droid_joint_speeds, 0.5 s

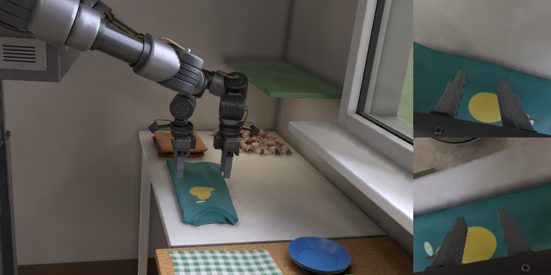R joints 68 -12 -103 66 -74 -16 166, 440 67 806, 0 0 -100, -3 100 0, 40. L joints 55 -3 -41 34 -78 -58 -73, 587 74 806, -1 -1 -100, 3 -100 1, 40. Torso joints 820. Base. Camera 316 -1285 1386, 14 94 -32, 99 -12 8

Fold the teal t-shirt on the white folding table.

[-0.09, -0.03, -0.14, -0.18, 0.18, 0.03, -0.13, 0.63, -0.05, -0.05, -0.04, -0.22, 0.43, 0.06, -0.41, 0.63, 0.002, 0.000, 0.000, 0.000]
